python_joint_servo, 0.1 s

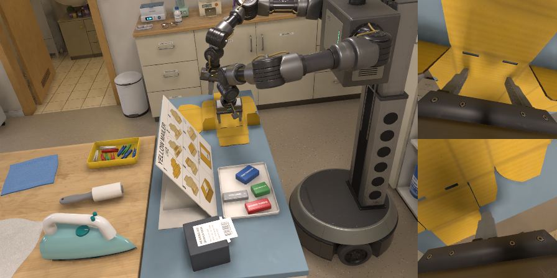R joints 98 13 -121 71 -63 6 -115, 655 -192 43, 18 -7 -98, 98 -9 19, 0. L joints 90 16 -110 81 -49 11 70, 576 46 17, 1 -39 -92, 100 2 0, 82. Torso joints 706. Base. Camera 600 1461 882, 5 -83 -56, -99 2 -11
right.servo_j([1.707, 0.227, -2.108, 1.232, -1.099, 0.099, -2.000])
right.gripper.move(0.000)
left.servo_j([1.567, 0.275, -1.926, 1.420, -0.849, 0.197, 1.216])
left.gripper.move(0.082)
torso.move(0.706)
base.move(0.000, 0.000, 0.000)

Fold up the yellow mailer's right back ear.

right.servo_j([1.700, 0.216, -2.114, 1.201, -1.095, 0.113, -2.016])
left.servo_j([1.548, 0.265, -1.938, 1.403, -0.840, 0.186, 1.205])
torso.move(0.705)
